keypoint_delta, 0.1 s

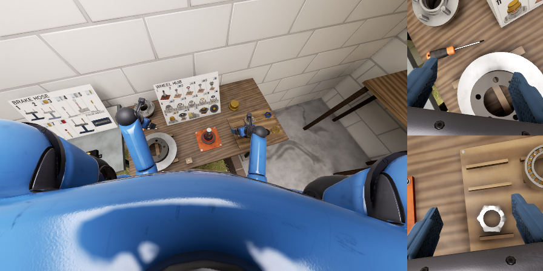R 240 816 408, -19 83 53, 95 1 32, 91. L -320 650 365, -12 91 41, 89 28 -36, 94. Base. Camera 897, 0 92 40, 100 0 0

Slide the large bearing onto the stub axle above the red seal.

R535501540510501512515499494 L500500501 B500500500
